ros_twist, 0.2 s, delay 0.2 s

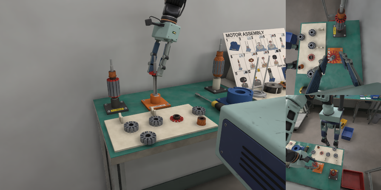R 647 84 149, -11 32 -94, 94 35 1, 47. Base. Camera -102 312 362, 90 -21 -38, -24 -97 -4

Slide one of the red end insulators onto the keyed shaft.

twist: {linear: {x: 0.000, y: 0.000, z: -0.079}, angular: {x: 0.00, y: 0.00, z: 0.00}}
gripper: {position: 0.038}
cmd_vel: {linear: {x: 0.000, y: 0.000}, angular: {z: 0.00}}
